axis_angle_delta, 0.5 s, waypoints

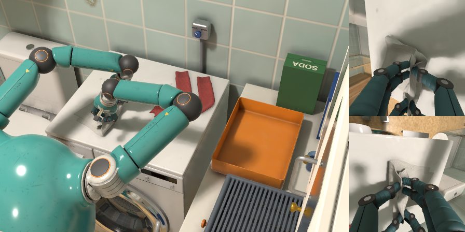R 432 2 918, 15 41 -90, -6 91 40, 0, tips 0 -20 143, 12 -3 143, -12 -4 144. L 538 0 922, 5 41 -91, 1 -91 -41, 0, tips 0 17 143, 12 -1 145, -12 3 145. Base. Camera -564 -744 2181, 63 28 -72, 37 -93 -3

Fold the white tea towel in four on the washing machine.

right position: -0.1 -3.5 -2.9; rotation: 0.97 -0.09 0.22 3.5; thumb: 0.0 2.5 -1.2; index: 0.0 -1.6 -1.0; middle: 0.0 -1.8 -1.2
left position: -0.1 -3.6 -2.9; rotation: 0.98 -0.18 0.02 3.6; thumb: 0.0 -2.4 -1.3; index: 0.0 2.0 -1.2; middle: 0.0 2.1 -1.4
base: 0.0 0.0 0.0
